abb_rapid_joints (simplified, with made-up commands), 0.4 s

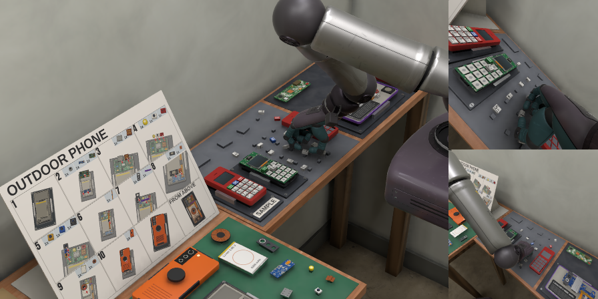R joints -25 70 -47 122 -44 -62 49, 462 -63 8, 0 0 -100, 97 23 0, 8, tips 17 30 106, 18 64 108, 7 43 74, -10 40 66, -21 39 60. Torso joints 757. Base. Camera -335 1189 1071, 52 -62 -58, -78 -63 -2
MoveAbsJ [-24.5,70.2,-46.8,122.1,-44.0,-61.8,49.0], v10, fine, tool0;
g_MoveTo 8.2;
Set_thumb [17.3,30.3,106.3];
Set_index [17.7,63.5,107.7];
Set_middle [6.5,43.4,74.1];
Set_ring [-10.1,40.1,65.9];
Set_little [-21.4,39.2,59.8];
Set_torso [757.2];
Set_base [0.0,0.0,0.0];

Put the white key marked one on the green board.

g_MoveTo 0.6;
Set_thumb [17.3,34.2,106.3];
Set_index [18.9,56.5,107.9];
Set_middle [6.5,43.4,74.2];
Set_ring [-10.2,40.0,65.9];
Set_little [-20.7,39.4,58.9];
Set_base [0.1,0.0,0.0];
